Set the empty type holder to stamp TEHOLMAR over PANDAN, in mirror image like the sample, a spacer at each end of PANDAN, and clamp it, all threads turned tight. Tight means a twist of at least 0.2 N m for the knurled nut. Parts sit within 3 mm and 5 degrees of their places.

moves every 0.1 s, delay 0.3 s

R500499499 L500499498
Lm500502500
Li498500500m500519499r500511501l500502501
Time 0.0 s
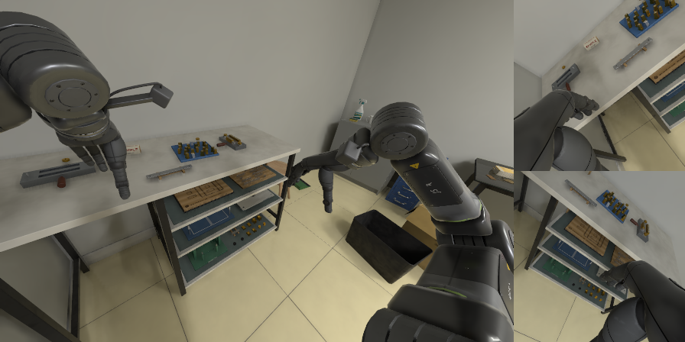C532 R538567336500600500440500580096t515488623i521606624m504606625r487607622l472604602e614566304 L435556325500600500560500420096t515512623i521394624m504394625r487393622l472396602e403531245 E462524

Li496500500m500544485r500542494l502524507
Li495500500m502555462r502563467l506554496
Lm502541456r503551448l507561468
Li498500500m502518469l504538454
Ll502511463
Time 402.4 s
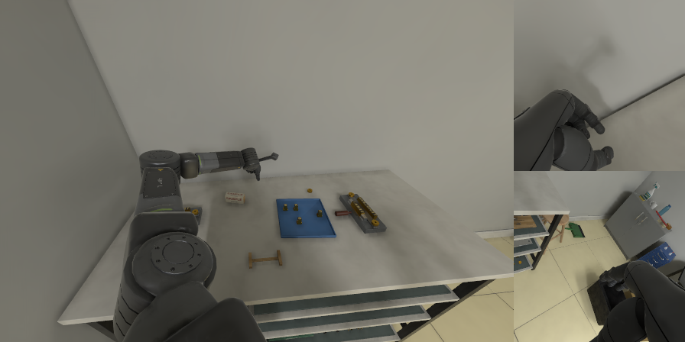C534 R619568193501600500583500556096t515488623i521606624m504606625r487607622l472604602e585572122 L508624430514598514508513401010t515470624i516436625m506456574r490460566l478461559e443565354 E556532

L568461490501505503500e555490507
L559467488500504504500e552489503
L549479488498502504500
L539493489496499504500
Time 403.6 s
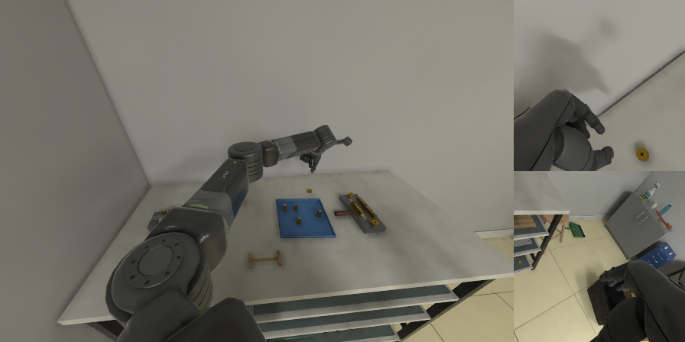C534 R619568193500600500583500556096t515488623i521606624m504606625r487607622l472604602e585572122 L563610420502600503503502400010t515470624i516436625m506456574r490460566l478461559e493563356 E556532

L500500499
L499499500500500500500
hold
hold
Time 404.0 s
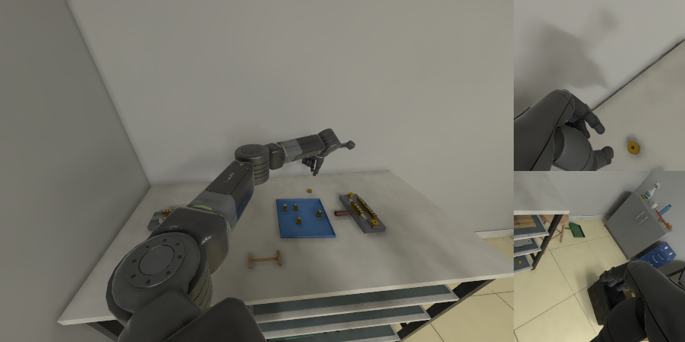C534 R619568193500600500583500556096t515488623i521606624m504606625r487607622l472604602e585572122 L564613419500600500504500400010t515470624i516436625m506456574r490460566l478461559e495564355 E556532

hold
hold
L499498499
L498498499
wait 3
Lt500504500i500496500
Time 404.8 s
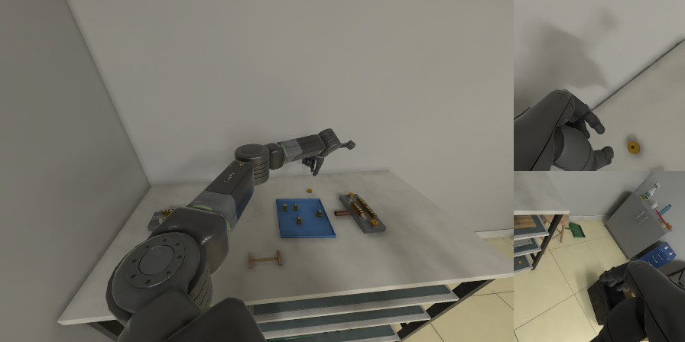C534 R619568193500600500583500556096t515488623i521606624m504606625r487607622l472604602e585572123 L564613419500600500504500400010t515470624i516436625m506456574r490460566l478461559e495563355 E556532

Lt500508500i500492500
Li499493500
hold
hold
hold
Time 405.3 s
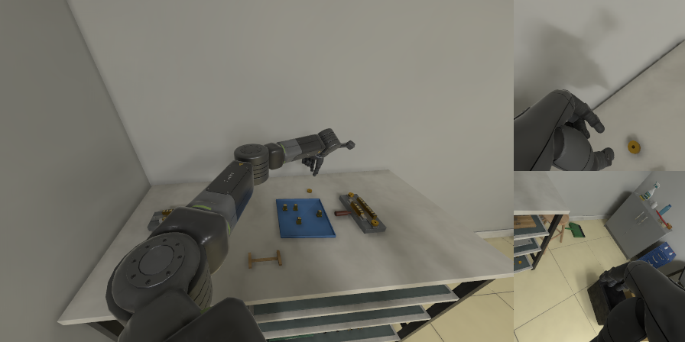C534 R619568193500600500583500556096t515488623i521606624m504606625r487607622l472604602e585572122 L564613419500600500504500400017t515475624i516431625m506456574r490460566l478461559e495563355 E556532

L499501500
L499507500
L499515500
L499525500
L499532500
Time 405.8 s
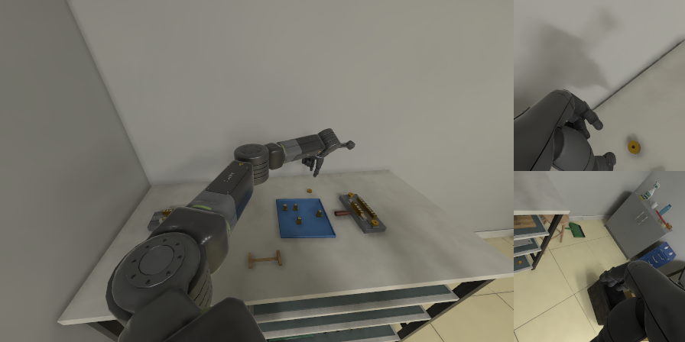C534 R619568193500600500583500556096t515488623i521606624m504606625r487607622l472604602e585572123 L564613419500600500504500400021t515478624i515429625m506456574r490460566l478461559e495564355 E556532

L499536500
L499533500
L499524500
L499514500
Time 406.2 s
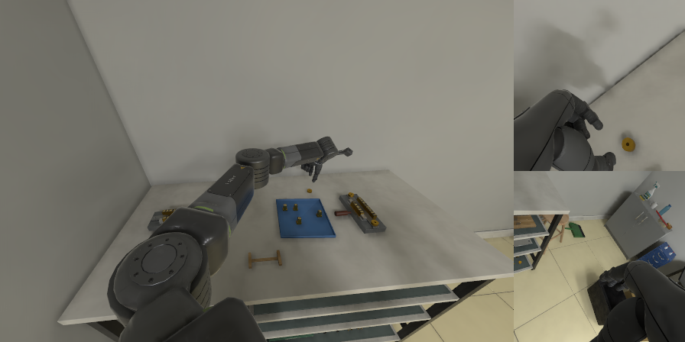C534 R619568193500600500583500556096t515488623i521606624m504606625r487607622l472604602e585572123 L564624419500600500504500400021t515478624i515429625m506456574r490460566l478461559e496569355 E556532

hold
L499501499
hold
hold
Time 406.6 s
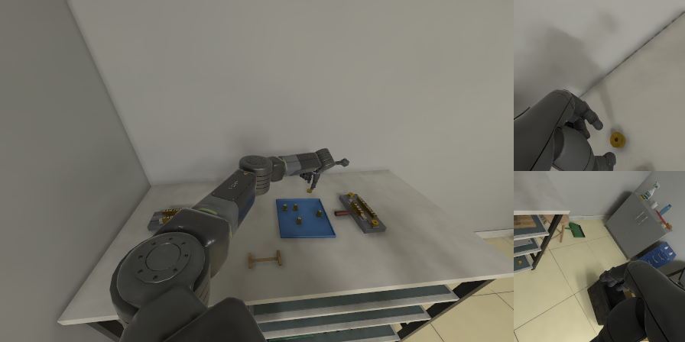C534 R619568193500600500583500556096t515488623i521606624m504606625r487607622l472604602e585572122 L564633419500600500504500400021t515478624i515429625m506456574r490460566l478461559e497572354 E556532

L499500500
L500504502
L501508503
L502512504
L501513504
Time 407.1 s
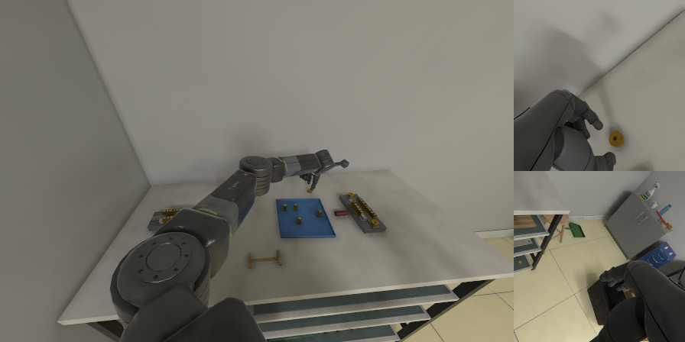C534 R619568193500600500583500556096t515488623i521606624m504606625r487607622l472604602e585572123 L564633419500600500504500400021t515478624i515429625m506456574r490460566l478461559e497573354 E556532

L500514503
L500513501
L499510501
L499506500
